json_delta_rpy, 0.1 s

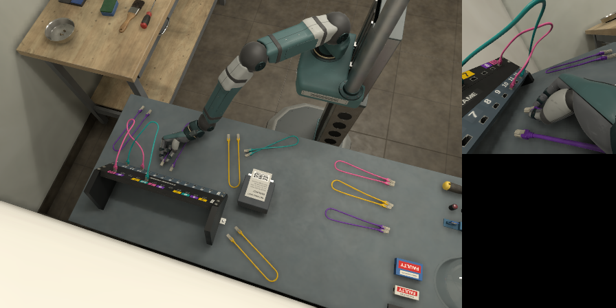R 593 572 858, 11 93 -36, 99 -12 0, 1, tips 15 35 125, 16 57 126, 6 45 64. Base. Camera 117 934 2090, 16 -35 -93, -95 -30 -5

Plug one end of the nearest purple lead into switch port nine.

{"arm": {"position": {"x": 2.9, "y": 1.6, "z": 9.3}, "rotation": {"roll": -2.7, "pitch": -0.2, "yaw": 0.5}, "grip": 0.00}}
